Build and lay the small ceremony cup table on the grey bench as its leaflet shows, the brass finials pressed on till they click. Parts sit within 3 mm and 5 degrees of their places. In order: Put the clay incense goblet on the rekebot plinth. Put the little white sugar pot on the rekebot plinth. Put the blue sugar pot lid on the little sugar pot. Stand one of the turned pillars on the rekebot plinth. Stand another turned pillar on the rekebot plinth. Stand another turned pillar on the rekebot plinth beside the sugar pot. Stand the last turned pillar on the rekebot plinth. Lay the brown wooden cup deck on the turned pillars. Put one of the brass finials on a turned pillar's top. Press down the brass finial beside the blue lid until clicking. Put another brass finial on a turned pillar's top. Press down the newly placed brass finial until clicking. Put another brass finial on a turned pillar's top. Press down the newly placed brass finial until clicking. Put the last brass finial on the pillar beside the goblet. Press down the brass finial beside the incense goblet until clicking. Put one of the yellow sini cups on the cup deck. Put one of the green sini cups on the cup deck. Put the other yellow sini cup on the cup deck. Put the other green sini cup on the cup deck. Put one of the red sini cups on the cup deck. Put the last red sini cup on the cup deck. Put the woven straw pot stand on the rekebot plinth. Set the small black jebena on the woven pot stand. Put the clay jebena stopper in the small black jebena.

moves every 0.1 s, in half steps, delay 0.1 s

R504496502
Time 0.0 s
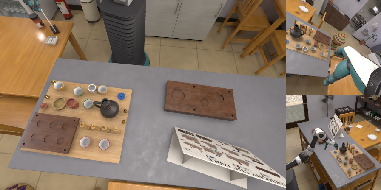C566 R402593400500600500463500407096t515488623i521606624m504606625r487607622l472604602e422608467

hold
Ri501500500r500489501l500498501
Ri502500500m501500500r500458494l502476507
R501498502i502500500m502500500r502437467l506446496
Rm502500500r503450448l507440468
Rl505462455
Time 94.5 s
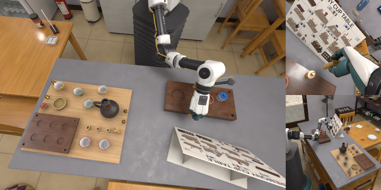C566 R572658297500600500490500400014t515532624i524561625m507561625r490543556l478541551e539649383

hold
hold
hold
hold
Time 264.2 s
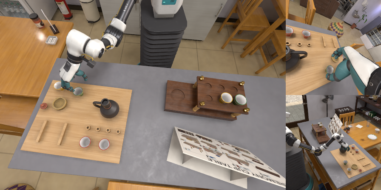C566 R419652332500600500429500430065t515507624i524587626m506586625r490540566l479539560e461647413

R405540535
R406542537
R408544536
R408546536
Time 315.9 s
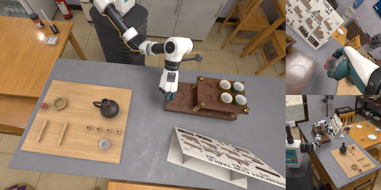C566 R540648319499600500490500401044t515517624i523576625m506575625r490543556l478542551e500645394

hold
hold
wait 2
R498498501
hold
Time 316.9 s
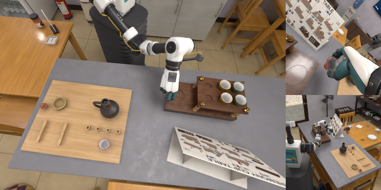C566 R540648319500600500490500401044t515517624i523576625m506575625r490543556l478542551e500646394

B516509500
B527516499
B534520500
B537521500
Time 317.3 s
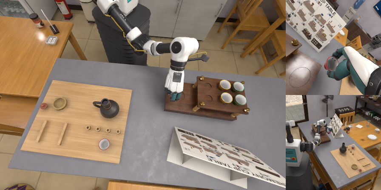C566 R553648318500600500490500400044t515517624i523576625m506575625r490543556l478542551e512645393

Rt499514498m501493498r500501500 B536521500
B530518499
B522512500
B510505500
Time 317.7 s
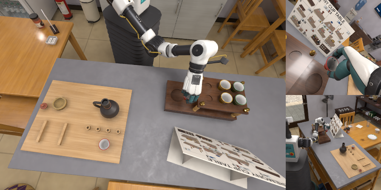C566 R567649316499600500490500401044t514517624i524576625m507575625r490543556l478542551e526646391

hold
R493494503
hold
Rt502515498
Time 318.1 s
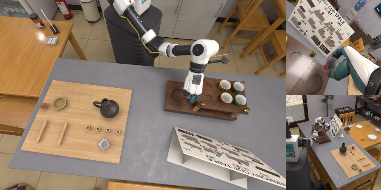C566 R564648316500600500490500401044t514517624i524576625m507575625r490543556l478542551e526646391

hold
hold
hold
hold
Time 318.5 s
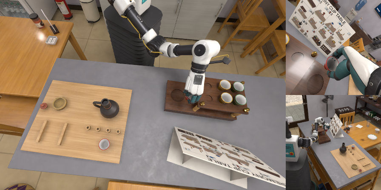C566 R566648316499600500490500401044t515517624i524576625m507575625r490543556l478542551e526645391

hold
hold
R520496515
R541494529
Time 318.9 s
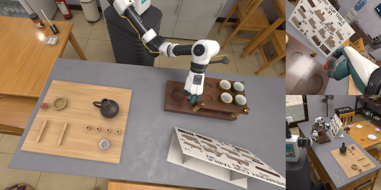C566 R567648316500600500490500401044t515517624i524576625m507575625r490543556l478542551e527645391

R566494544
R581494556
R591494562
R594494563
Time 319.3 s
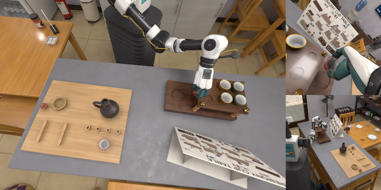C566 R581648326499600500490500401044t515517624i524576625m507575625r490543556l478542551e536641399

R592494560499498498500
R585498557
R560510542
R533520525502500499500
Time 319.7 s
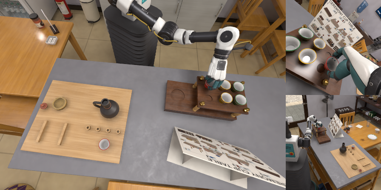C566 R598649336500600500491499400044t515517624i524576625m507575625r490543556l478542551e543634407

R510518510
hold
hold
hold
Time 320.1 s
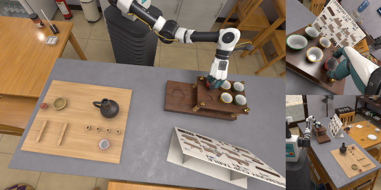C566 R599651337500600500491500400044t515517624i524576625m507575625r490543556l478542551e543635407

hold
R498504501
R496512501
R496516501
R497514503
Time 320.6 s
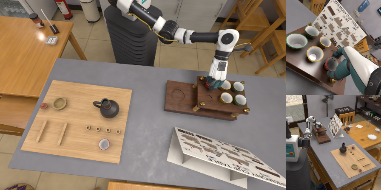C566 R599654336500600500491500400044t515517624i524576625m507575625r490543556l478542551e543636408

R500506503
hold
hold
Rt502515498
hold
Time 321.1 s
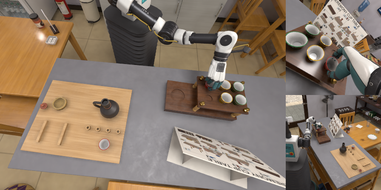C566 R599655336500600500491500400044t515517624i524576625m507575625r490543556l478542551e543637408

R500498503t501507499i500496499m500496499
Rt499500500i500499500m500500501
Rt499498500i500502500m500502500
Rt499496500i500504500m500504500
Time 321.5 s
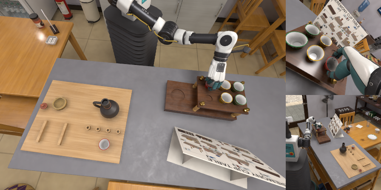C566 R599655336500600500491500400046t515515624i524576625m507576626r490543556l478542551e543637408

Rt500491500i500510500m500511499r500499502l500499501
Rt500492500r500500504l501498505
Rt500496500i500505500r500499504l500499504
Rl501498504
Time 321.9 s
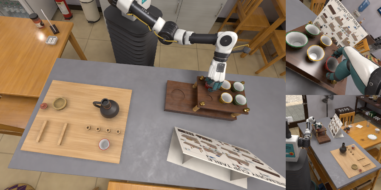C566 R599655336500600500491500400064t515507624i524586625m507586625r490543559l478540554e543637408

R498484504r500497504l500499504
R498462504r500498505l501499504
R486448496
R465450485
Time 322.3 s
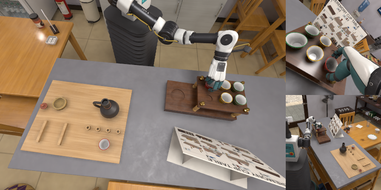C566 R598650336500600500491500400064t515507624i524586625m507587625r490540565l479539559e543635407

R435466467r500500501l500500501
R410480455r500500501
R395492446
R391496444
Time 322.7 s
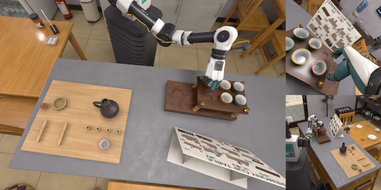C566 R585646329500600500491500400064t515507624i524586625m507587625r490540566l479539560e537640400

R392496446
R390496447
R392498449
R392498446
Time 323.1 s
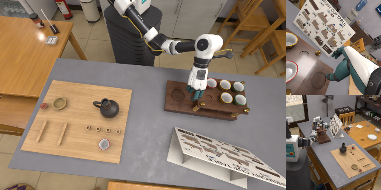C566 R564646318500600500491500400064t515507624i524586625m507587625r490540566l479539560e524647390

R392500446
R394504444
R392508446
R392510446
